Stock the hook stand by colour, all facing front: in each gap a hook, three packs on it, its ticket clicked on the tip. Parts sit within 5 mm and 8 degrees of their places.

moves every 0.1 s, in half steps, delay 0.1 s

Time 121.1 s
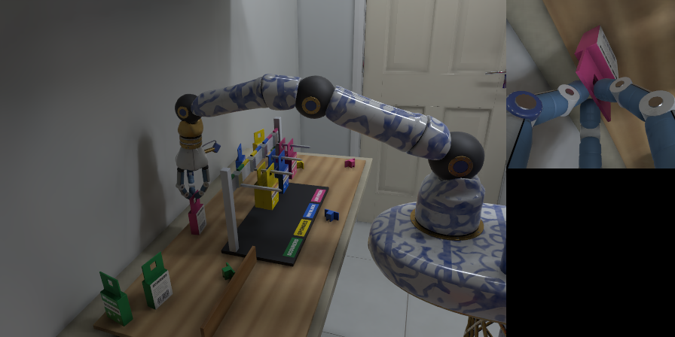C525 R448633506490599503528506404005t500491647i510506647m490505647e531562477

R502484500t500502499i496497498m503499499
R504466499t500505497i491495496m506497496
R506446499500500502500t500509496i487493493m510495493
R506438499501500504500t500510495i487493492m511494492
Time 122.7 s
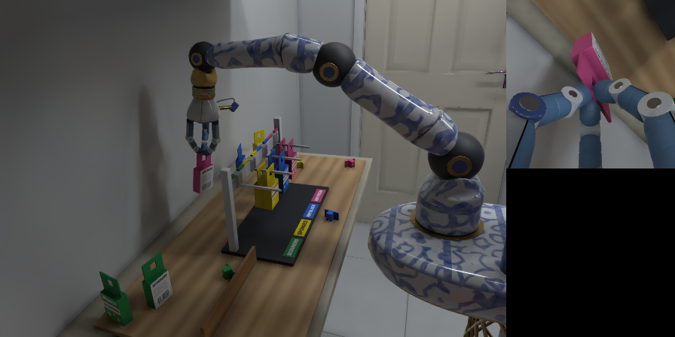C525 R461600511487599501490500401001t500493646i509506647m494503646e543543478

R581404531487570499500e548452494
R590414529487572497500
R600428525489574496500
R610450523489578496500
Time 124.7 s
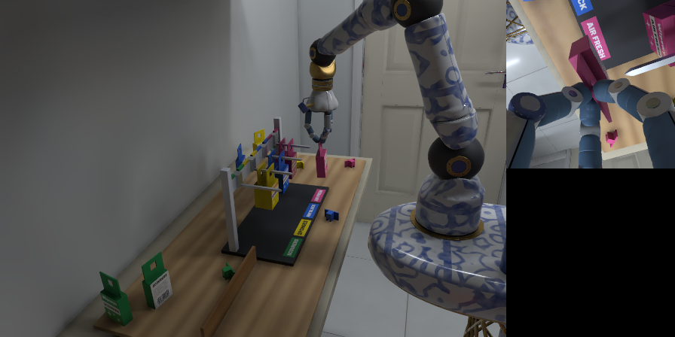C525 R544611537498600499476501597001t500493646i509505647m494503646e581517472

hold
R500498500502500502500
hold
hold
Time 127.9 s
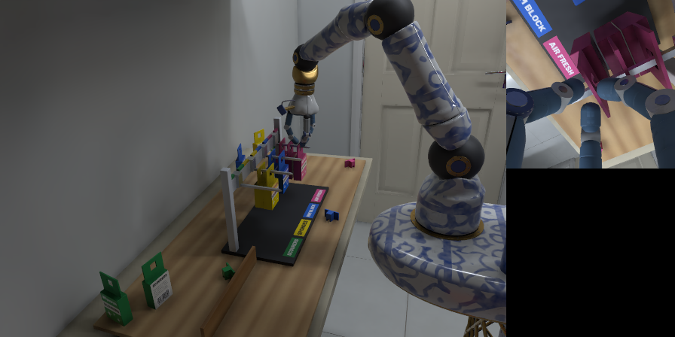C525 R530614543492600501483498598014t500485646i513507646m487507646e570522476

hold
R500482500
R500462502t500496500i503502500m497502500
R503450505500498500500t500491500i508505500m492504500
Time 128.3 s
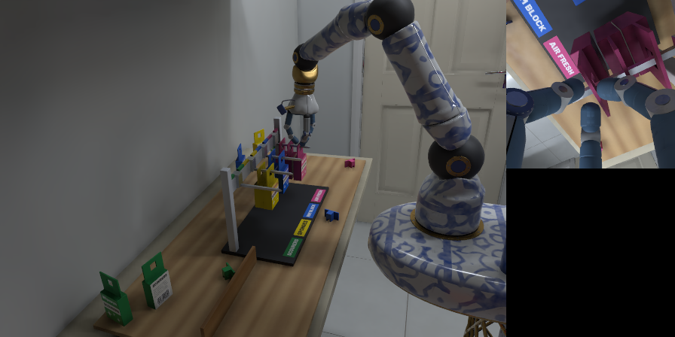C525 R530612543492600501483498598014t500485646i513507646m487508646e571521475

R508452510500494500500t500486500i512507500m488507500
R517474523502486498500m489506500
R529500537501478496500t500493500
R543526554501468496500
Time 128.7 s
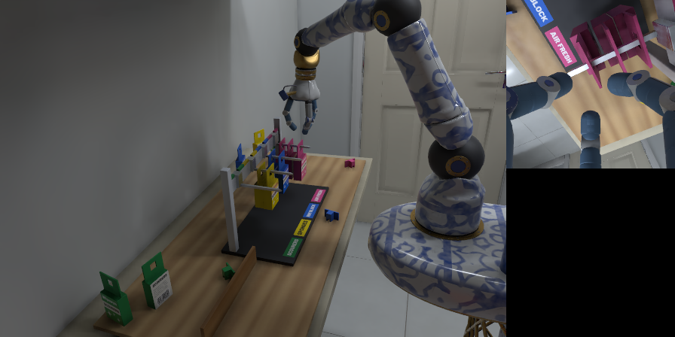C525 R532603546493600501477497597037t500473647i523513646m477513646e573520476

R554542568503458495500
R561554575503452495500
R565560574503450495500
R567564573503448497500
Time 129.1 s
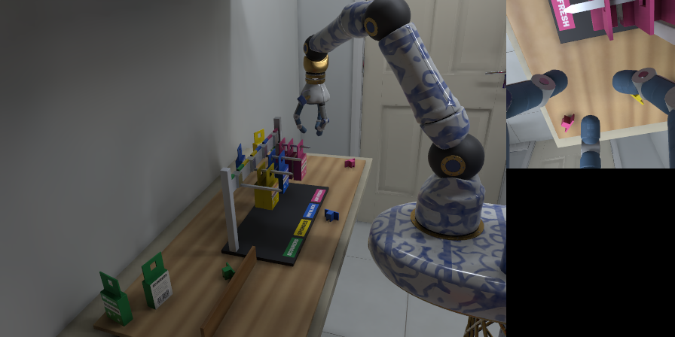C525 R543612559496600500450498586043t500470647i525515646m474515646e571524486

R569564571503446497500
R569564571502446498500
R569564571502446498500
R571562572502444498500
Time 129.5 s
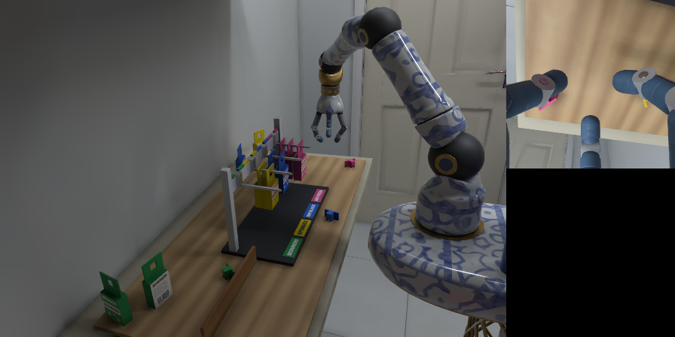C525 R558626575498600500420498560044t500470647i525515646m474515646e572532501

R571560570502444498500
R565556563502450498500e524548562
R557548555502456500500e524544552
R542534542502466500500
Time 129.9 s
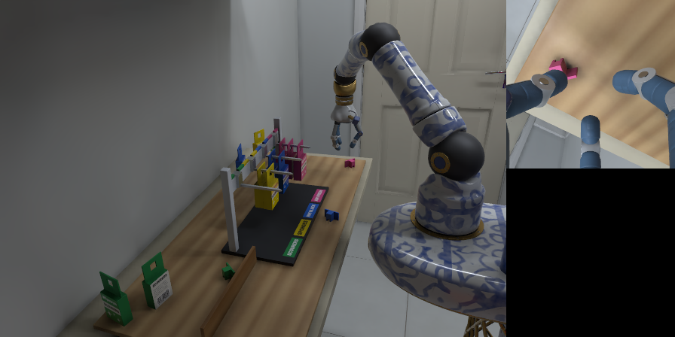C525 R573639590500600499403500524044t500470647i525515646m474515646e577542516

R526522527502478500500
R513510512502488500500
R505502503
hold
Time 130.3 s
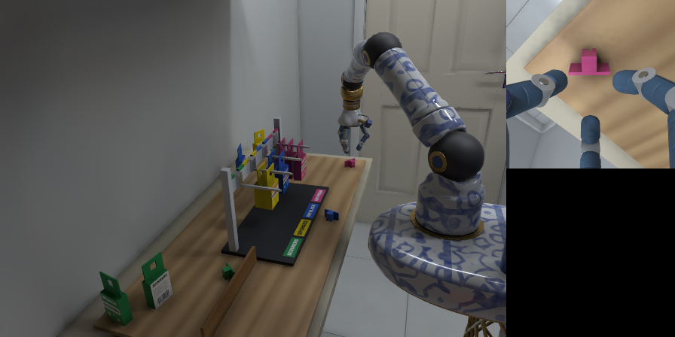C525 R580645596500600500400500505044t500470647i525515646m474515646e581548523

hold
R500514498
R502528498
R502542498
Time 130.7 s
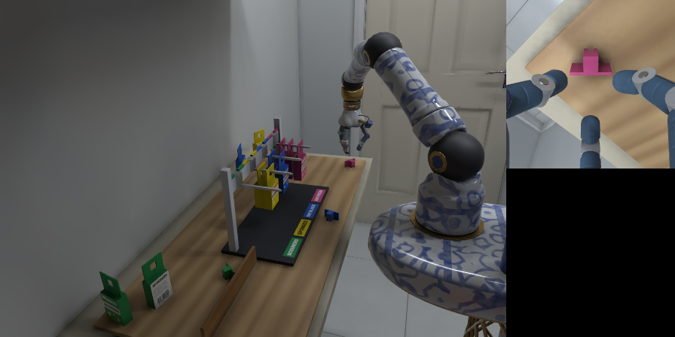C525 R580646596500600500400500505044t500470647i525515646m474515646e581548523

R501550496500498500500t500503500i498499500m502499500
R500544498t500505500i496498500m504498500
R500530500
R500514500t500505500i496498500m504498500
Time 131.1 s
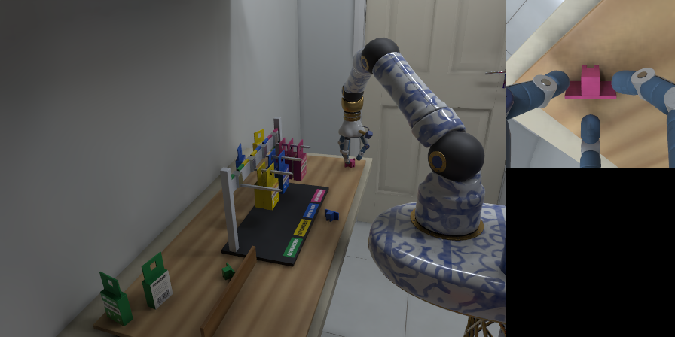C525 R580655596500600500400500504040t500472647i524514646m475514646e581552525

Rt500505500i496498500m504498500
Rt500505500
Rt500505500i496498500m504498500
R500500500t500505500i496498500m504498500
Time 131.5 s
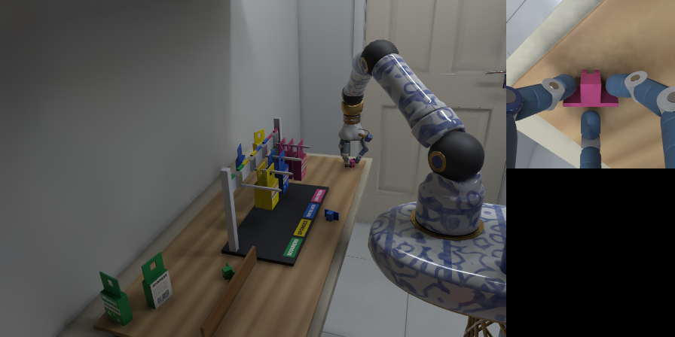C525 R580657596500600500400500504029t500479647i519511646m480512646e581553526

Rt500505500i496498500
Rt500505500i496498500m504498500
R500496500t500505500i496497500m504498500
R500484500t500499500i501500500m504498500
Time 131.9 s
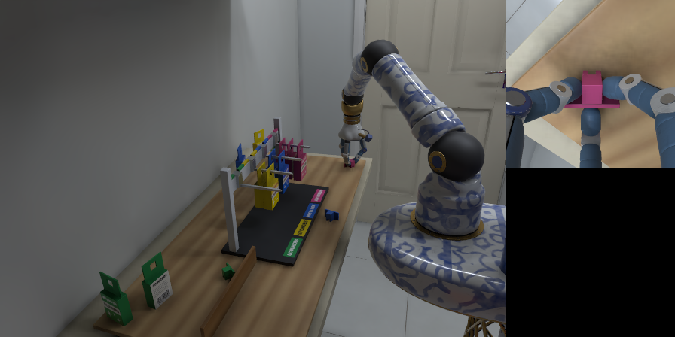C525 R580657596500600500400500504020t500484647i516510647m484510646e581553526

R500466500m504497500
R500448500m504497500
R500436500m504497500
R500446500m504498500
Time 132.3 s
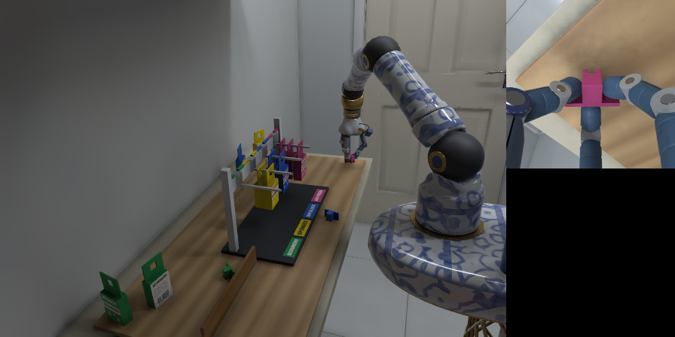C525 R580651596500600500400500504017t500483647i516510647m488507646e581549524

R500462500m504498500
R500480500m505498500
Rm505497500
R500500500t500508497i491495496m509495495
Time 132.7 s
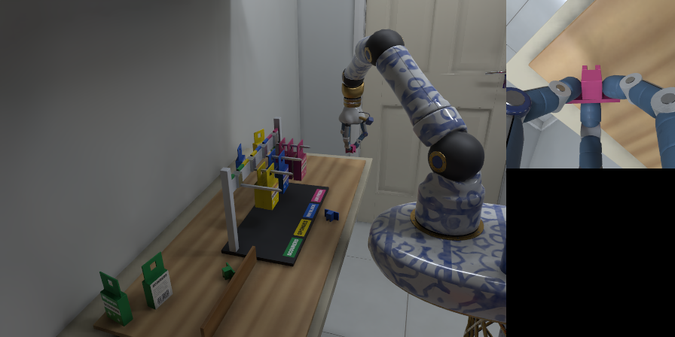C525 R580642596500600500400500504015t500483647i517510647m492505647e582546521

Rt500521488i474485483m524486480
R500498498500502500500t500532478i462479467m535480462
R493486485498514500500t500533476i461478464m536478458
R485470470498528502500i462479465m535479460
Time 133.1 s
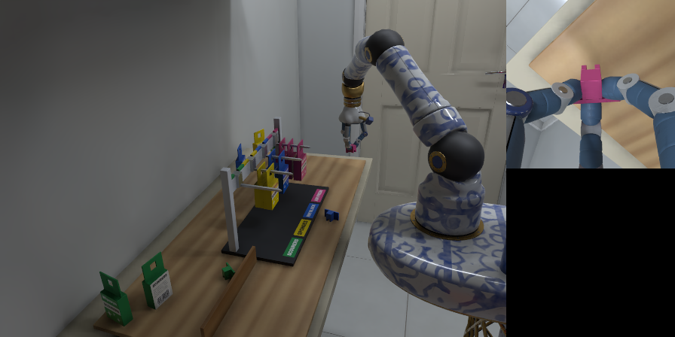C525 R580642596500600500400500505008t500486645i515508645m495504646e582546521

R477452452497544503500t500531478
R471438435495560503500
R465430424495570503500e480444427
R460430419495576503500
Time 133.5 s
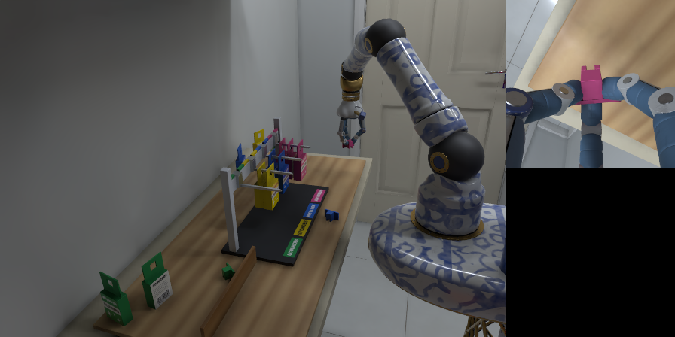C525 R575632586498600499407498536008t500487645i515508645m495504645e580537512

R460436419494578501500
R460444421493580497500
R459452427493580495500
R458458429493578495500
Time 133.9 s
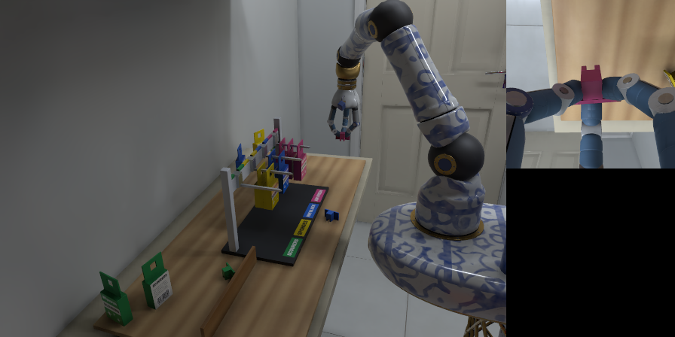C525 R567619568495600498442499581008t500487645i515508645m495504645e577526495

R457466434495578495500
R458474440497578495500
R459480445498578492500
R460486447498578492500i461480465m535478461
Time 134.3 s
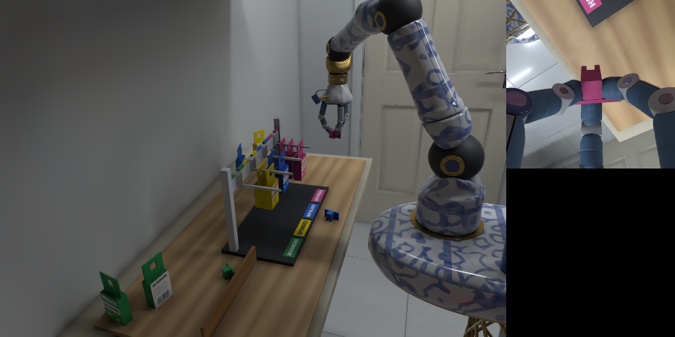C525 R557611554497600497497503600008t500487645i515508645m495504645e577521482

R457490452500578492500
R458494458502578489500e476502464
R461498463502574489500e470506468
R466500467502564491500e474506473
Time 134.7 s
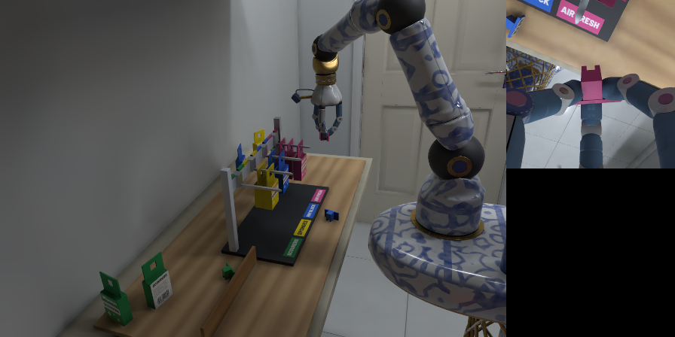C525 R548609544502600498553501585008t500487645i514508645m495504645e574520473

R474500477503548495500
R484500485502532498500
R492500493500516498500
hold
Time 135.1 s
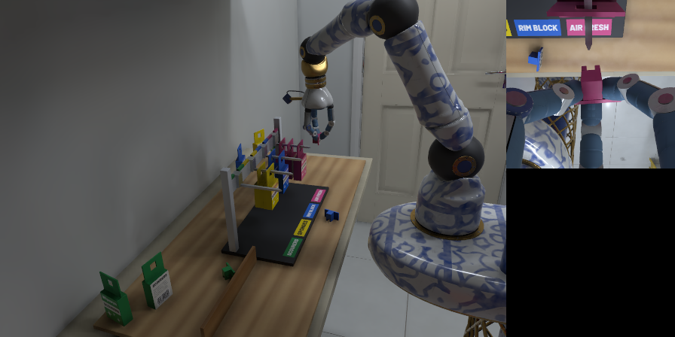C525 R543609538506600498580496559008t500487645i514508645m495504645e569521469

R500500500500500500500
hold
R498500500
R487506505505500503500
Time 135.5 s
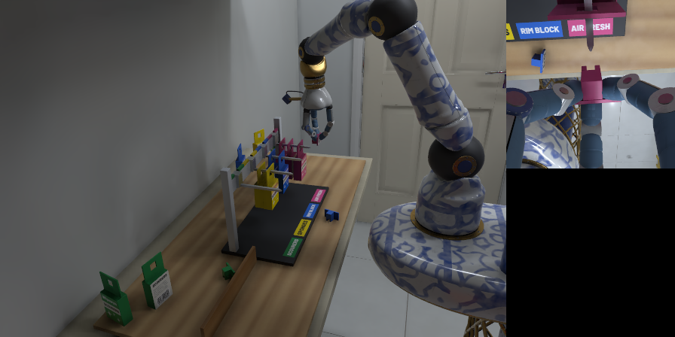C525 R542609538507600498582496558008t500487645i514508645m495504645e569521469

R477512509508502507500
R479514507
R485514505502500502500
R491514504
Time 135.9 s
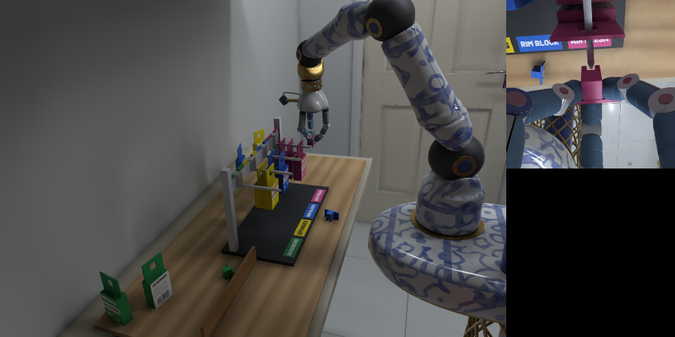C525 R539611540504600501582496557008t500487645i514508645m495504645e567522469

R497512503
R500508500
hold
Ri461481464m534478460
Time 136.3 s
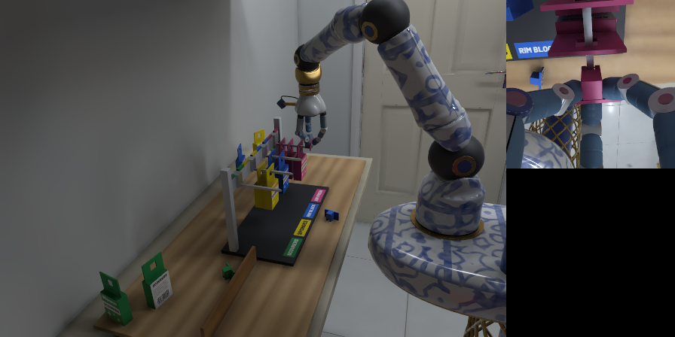C525 R538614540504600502582496557008t500487645i514508645m495504645e566523469

hold
hold
R500510500
R500522502
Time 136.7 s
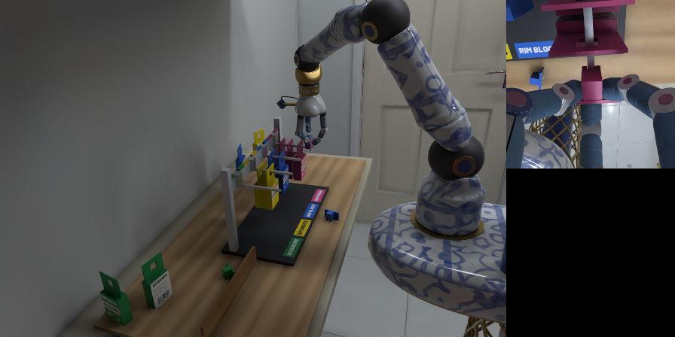C525 R537614540504600502582496557008t500487645i514508645m495504645e566523469

R500526500t501530479i461481465
R500530500
R500528500t500530479i463478466m536479461
R500526500
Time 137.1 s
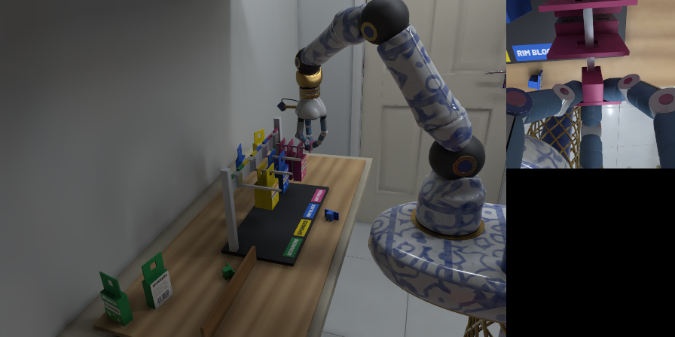C525 R537616540503600502582496557008t500488644i514508644m494504645e565523470

R500516500
R500506500
R500496500
R500486500
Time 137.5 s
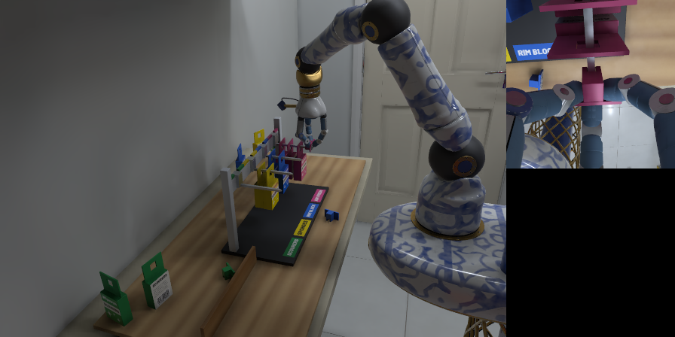C525 R537615540503600502582496557008t500488644i514508645m495504645e566523469

R502486500
hold
hold
hold
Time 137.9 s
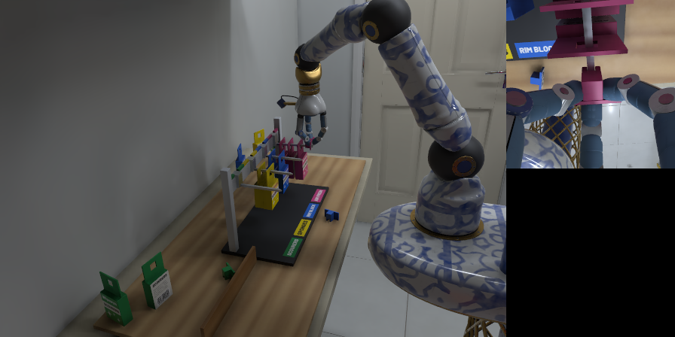C525 R537613540504600502582496557008t500487645i514508645m495504645e566522469

R500498500
hold
R500500502500506500500
R500502502500512502500
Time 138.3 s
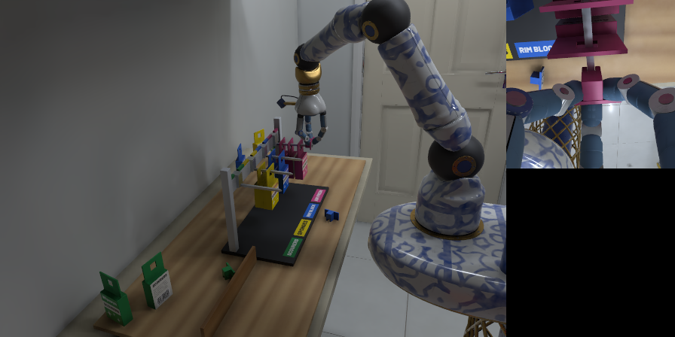C525 R538613540504600501582496557008t500487645i514508645m495504645e566522469

R500506502502510502500
R502508500t500524485i469483477m528482474
R502506500500500500500t500509496i488494494m511493493
Rt500499500i499500500m499500500
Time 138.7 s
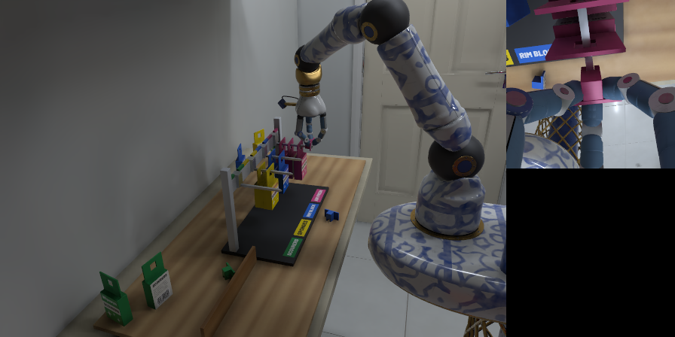C525 R538614540503600502585496552008t500487645i515508645m495504645e565523469

Rt500499500i500501500
R500500500t500499499i501501499m499501499
Rt500498499i501501499m499501499
Rt500494500i505503500m494504500
Rt500488501i509507501m483509501
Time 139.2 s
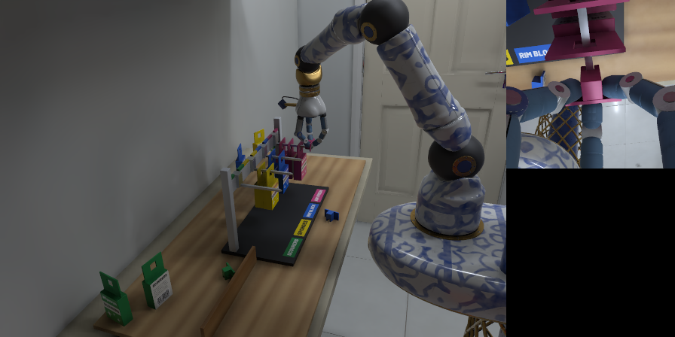C525 R538614540503600502585496552014t500483645i517509645m492506645e565523469

Rt500489501i510508501m486507501
Rt500495501i505504501
Ri500500501m496501501
Rt500501501i497498501
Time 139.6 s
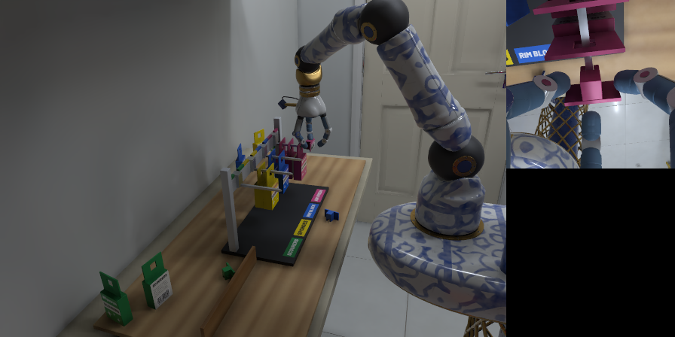C525 R538614540503600502585496552039t500473646i526515646m478513646e565523469

Ri497498500
hold
hold
R500482500
R504464499
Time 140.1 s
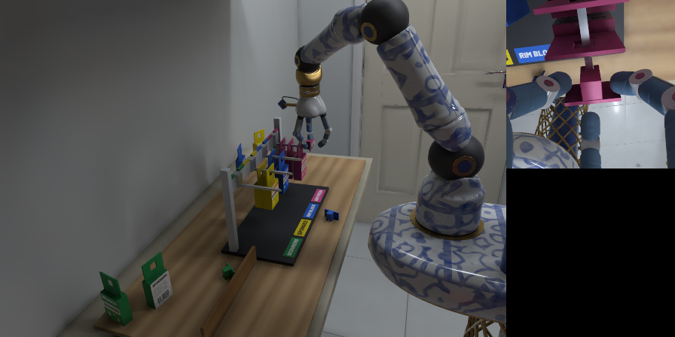C525 R538614540503600502585496552037t500474647i523513647m477513647e565523469

R519454494
R530452487
R532460487
R526474490
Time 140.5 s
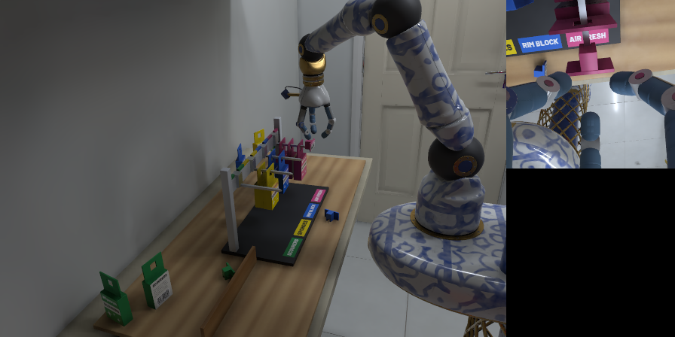C525 R541605539503600502585496552037t500474647i523513646m477513647e572519467

R513488495
R504496499
hold
hold
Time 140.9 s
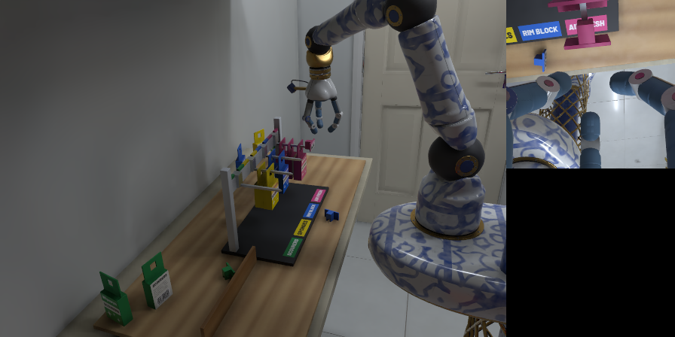C525 R545602538503600502585496552037t500474647i523513646m477513647e577517466

hold
B500496500
B500489500
B500481500
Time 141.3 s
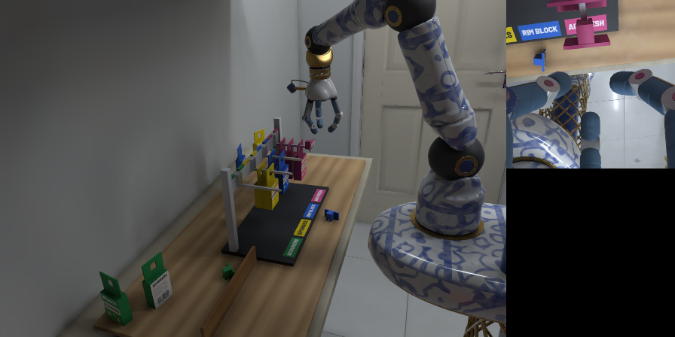C525 R545602538503600502585496552037t500474647i523513646m477513647e577517467

B500473500
B500466500
B500460500
B500455499
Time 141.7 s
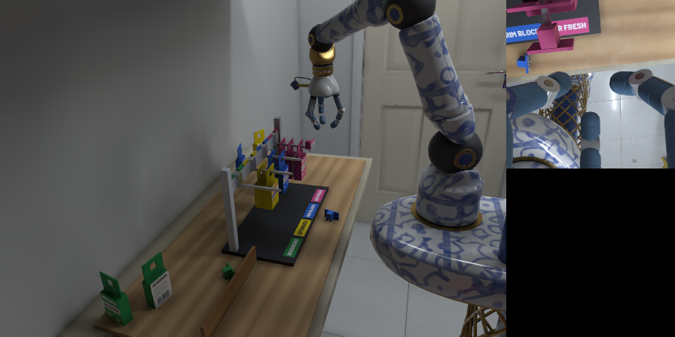C525 R549602548503600502585496552037t500474647i523513646m477513647e581517477

B500450499
B500447500
B500445500
B500444500
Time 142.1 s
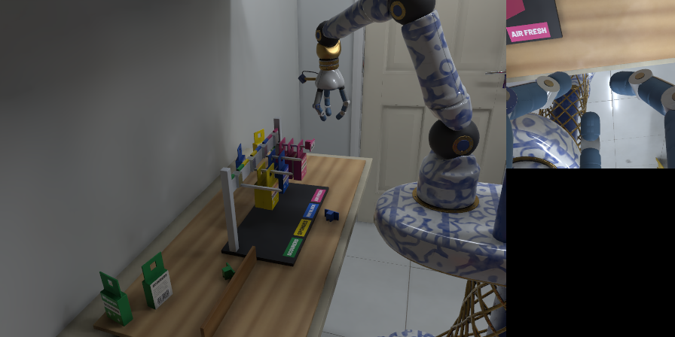C525 R557602568503600502585496552037t500474647i523513646m477513647e589517497

B500444500
B500446500
B500449499
B500453499
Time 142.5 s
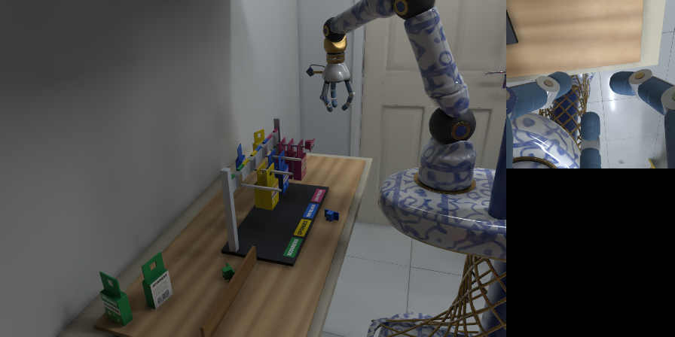C525 R566602591503600502585496552037t500474647i523513646m477513647e597517519

B500457500
B500463500
B500470500
B500477500
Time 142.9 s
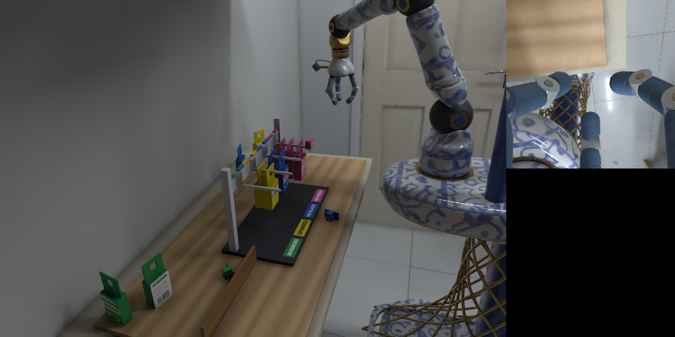C525 R573602609503600502585496552037t500474647i523513646m477513647e604517537

B500484500
B500492500
hold
hold
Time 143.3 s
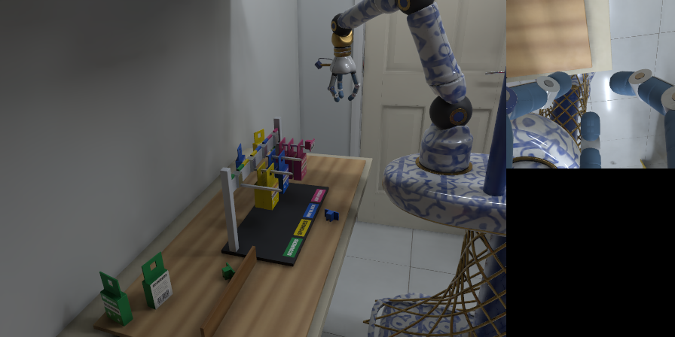C525 R576602616503600502585496552037t500474647i523513646m477513647e607517544

hold
hold
R484504500500494500500t500504500i497498500m504498500
R463512498500486500500t500505500i496498500m505498500
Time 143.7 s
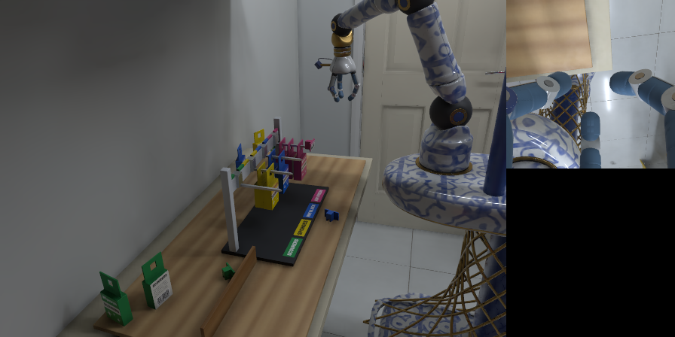C525 R576602615503600502585496552037t500474647i523513646m477513647e607517543

R438520497500476500500t500505500i496498500m505497500
R419524495500468500500t500504500i496498500m504498500
R405528494498460500500t500504498i495497498m506497497
R394530495498456500500t500514493i483490491m517490490
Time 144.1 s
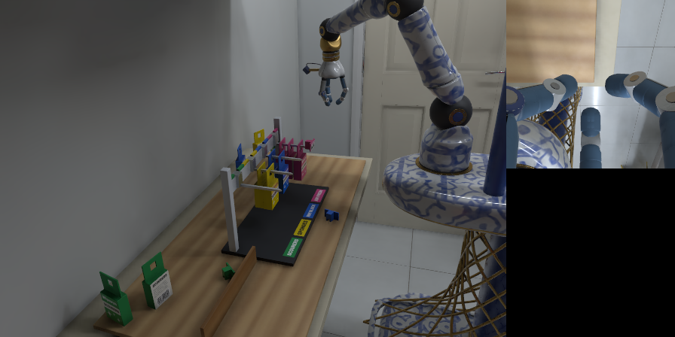C525 R563606615503600502575496566026t500479647i519511647m482510647e599521545

R390528494498454502500t500502499i497498499m503498499
R388526494498452502500t500507498i491495496m509494496
R390524494498452502500t500493504i508504505m491505505
R390524495497452505500
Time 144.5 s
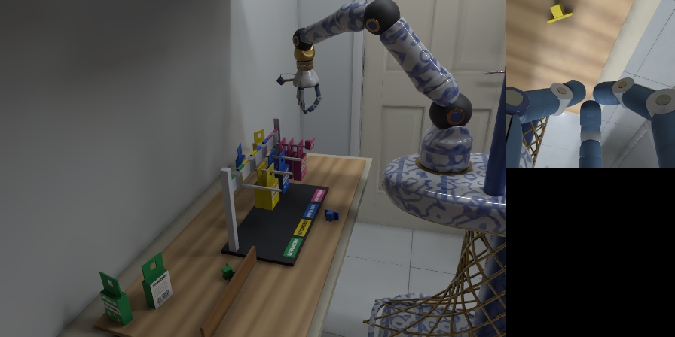C525 R540612614503600502549497587007t500486644i510506643m491505643e585530549

R399520496497454505500
R413516497497460505500
R436512498499472504500
R457506501498482502500
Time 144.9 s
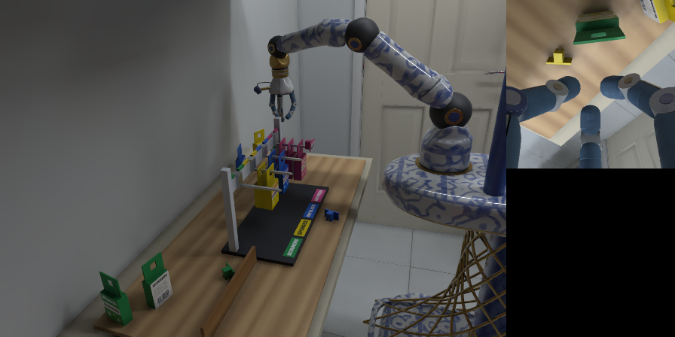C525 R518616613502600500517500598021t500481646i516509647m484509646e575543556

R480502500500490502500
hold
R500498500
hold
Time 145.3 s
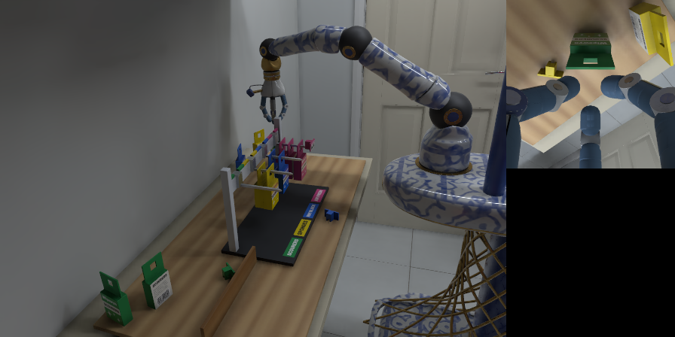C525 R512617613501600500509500600021t500481647i516509647m484509646e572547558

hold
R500518500
R500538498
R498554498
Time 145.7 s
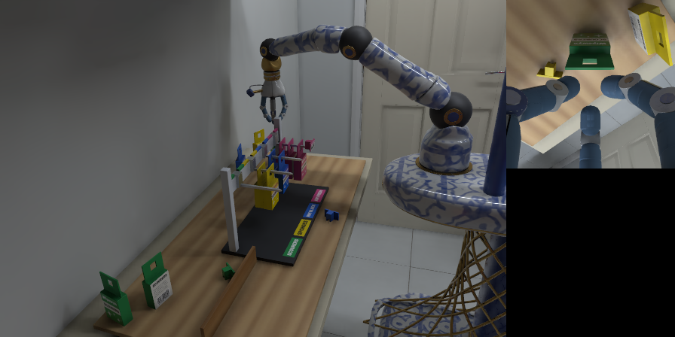C525 R512619613500600500509500600021t500481647i516509647m484509646e572547559

R498562498t500503500i497499500m502499500
R500554498500500502500t500505500i495498500m504498500
R500540498t500505500
R500520500t500505500i495497500m504498500
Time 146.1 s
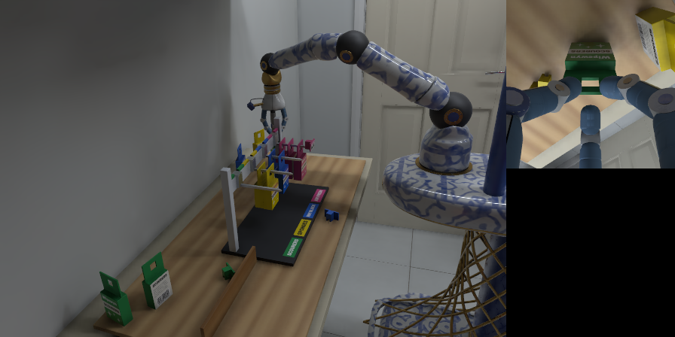C525 R511631612500600500509500600017t500484647i514508647m485508646e570550558

R500506500t500505500i495497500m504498500
Rt500505500i495497500m504498500
Rt500505500i495497500m504498500
Rt500505500i495497500m500499500
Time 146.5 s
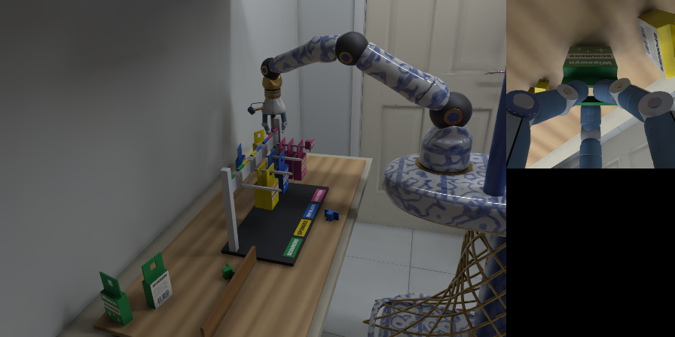C525 R511634612500600500509500600006t500490647i509505647m489506647e569550558

R500496500t500502499i496498498m503498498
R500484500t500504497i493496495m508495495
R500466500t500507495i489494492m512493493
R500448500
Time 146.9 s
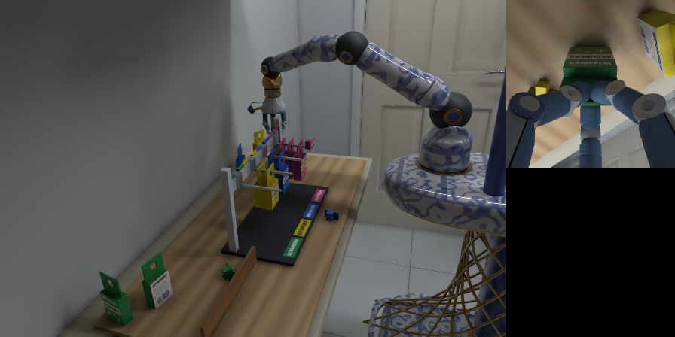C525 R511632612500600500509500600002t500492647i507504647m490506647e570550558

R500438500t500508496m512494494
R500444500
R500460502m511494494e502498498
R500480502
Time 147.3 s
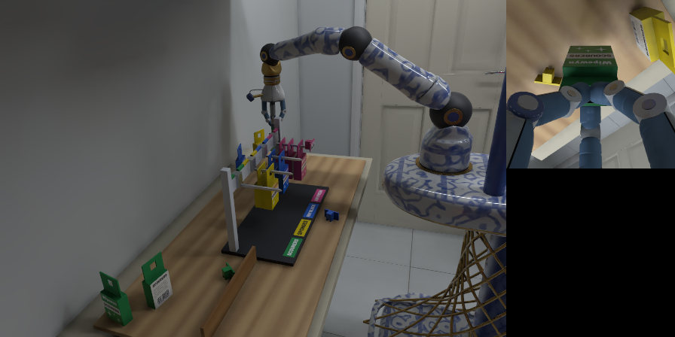C525 R511620612499600500509500600001t500493646i506503646m491505646e572547558

hold
hold
hold
R513498485500492500500
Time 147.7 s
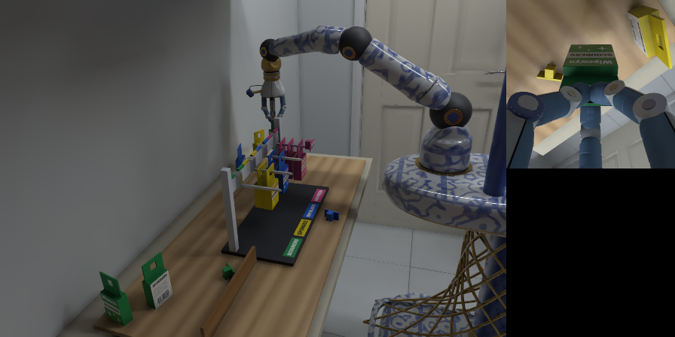C525 R511618612500600500509500600001t500493646i506503646m491505646e572547558

R528494467500484500500
R547488445500472500500i489494493
R560488427500464498500
R569486415500458498500
